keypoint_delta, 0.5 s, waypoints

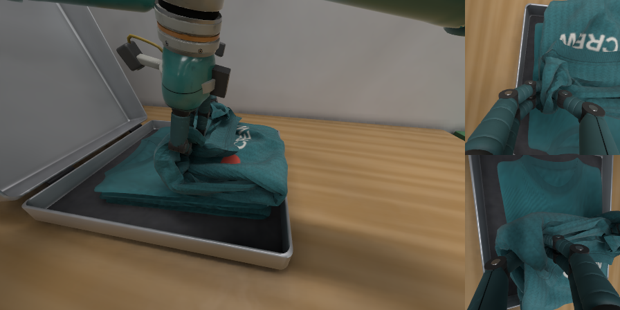R -73 139 248, -20 94 29, 17 -26 95, 6, tips 0 -17 145, 12 6 147, -12 6 147. L -60 142 435, 29 96 2, -10 5 -99, 2, tips 0 20 144, 12 1 144, -12 0 146. Base. Head 8 34. Camera 262, 0 56 83, 100 0 0

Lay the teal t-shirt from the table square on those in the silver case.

R499493502505500506495501495t500516494i500487494m500487494 L498496501505498502504499493t500472486i500517489m500521487 B500500500 E501500
